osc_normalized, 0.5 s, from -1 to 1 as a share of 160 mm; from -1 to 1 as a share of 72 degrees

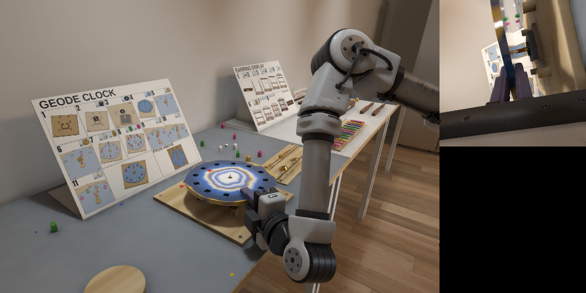R 598 342 70, 95 -30 -4, -4 2 -100, 10. Base. Camera 203 750 426, 71 -59 -38, -63 -77 1

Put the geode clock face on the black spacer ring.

[0.002, 0.001, -0.076, 0.010, 0.036, 0.000, 1.00, 0.000, 0.000, 0.000]
